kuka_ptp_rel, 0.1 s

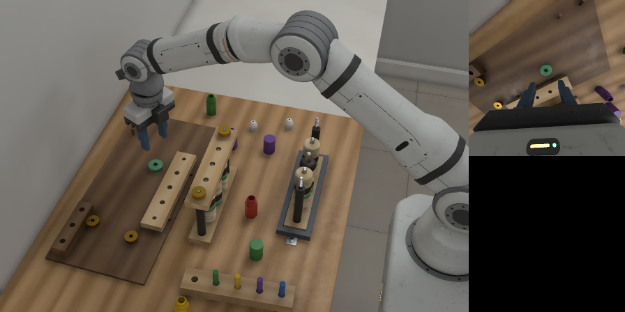R joints 10 52 67 0 62 15, 729 -117 111, -1 0 -100, -42 -91 0, 45. Torso joints 509. Base. Camera 274 777 1082, 19 -66 -72, -96 -27 -1

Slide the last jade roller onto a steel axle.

PTP_REL {A1 -0.02, A2 0.98, A3 -0.05, A4 0.00, A5 -0.94, A6 0.01}
